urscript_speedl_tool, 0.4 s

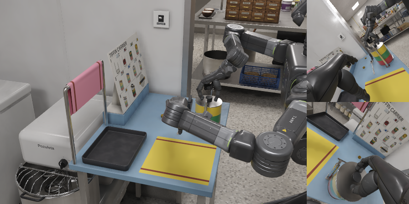R 251 655 1337, 0 100 -4, -94 1 34, 45, tips 15 16 124, 23 77 125, 6 76 125, -10 40 62, -21 40 57. L 104 614 1081, 6 86 50, -10 50 -86, 96, tips 15 12 123, 21 -106 124, 4 -106 125, -13 -107 122, -28 -104 102. Base. Camera 1642, 0 45 89, 100 0 0

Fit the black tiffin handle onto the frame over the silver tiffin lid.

speedl(in_tool([0.000, 0.000, -0.006, 0.00, 0.00, 0.00]), a=5) # right
rq_move(135) # right
set_thumb([0.000, 0.000, 0.000]) # right
set_index([0.003, 0.000, 0.000]) # right
set_middle([0.000, 0.000, 0.000]) # right
set_ring([0.000, -0.001, 0.009]) # right
set_little([0.000, -0.001, 0.003]) # right
speedl(in_tool([0.000, 0.000, 0.000, 0.00, 0.00, 0.00]), a=5) # left
rq_move(0) # left
set_thumb([0.000, 0.000, 0.000]) # left
set_index([0.000, 0.000, 0.000]) # left
set_middle([0.000, 0.000, 0.000]) # left
set_ring([0.000, 0.000, 0.000]) # left
set_little([0.000, 0.000, 0.000]) # left
set_base([0.000, 0.000, 0.000])
